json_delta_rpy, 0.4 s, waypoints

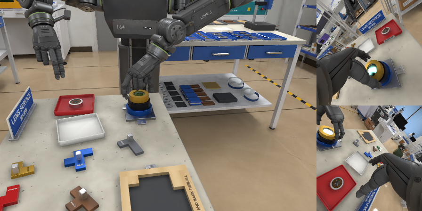R 553 -180 144, 0 1 -100, 87 50 0, 81, tips 12 -10 103, 20 88 105, 5 90 106, -8 34 56, -18 33 50. L 533 48 73, 0 0 -100, -54 84 0, 74, tips 13 4 105, 20 -83 105, 6 -82 105, -8 -34 54, -18 -33 47. Base. Camera 1191 106 381, -88 0 -47, -1 100 3

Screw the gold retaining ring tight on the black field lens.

{"right": {"position": {"x": -0.1, "y": -0.2, "z": 0.0}, "thumb": {"thumb_x": 0.1, "thumb_y": -0.1, "thumb_z": 0.1}, "index": {"index_x": 0.0, "index_y": 1.2, "index_z": -0.4}, "middle": {"middle_x": -0.1, "middle_y": 0.2, "middle_z": 0.0}, "ring": {"ring_x": 0.0, "ring_y": 0.1, "ring_z": 0.1}, "little": {"little_x": -0.3, "little_y": 0.5, "little_z": -0.8}}, "left": {"position": {"x": -11.3, "y": 35.1, "z": 60.3}, "rotation": {"roll": 0.6, "pitch": 0.0, "yaw": -0.2}, "grip": 1.00, "thumb": {"thumb_x": 0.0, "thumb_y": 5.8, "thumb_z": -1.0}, "index": {"index_x": 0.0, "index_y": -6.0, "index_z": -1.0}, "middle": {"middle_x": -0.8, "middle_y": -6.6, "middle_z": 0.0}, "ring": {"ring_x": -0.1, "ring_y": 0.0, "ring_z": 0.5}, "little": {"little_x": 0.3, "little_y": 0.1, "little_z": 2.8}}, "base": {"forward": -0.1, "left": 0.0, "turn_left": 0.0}}
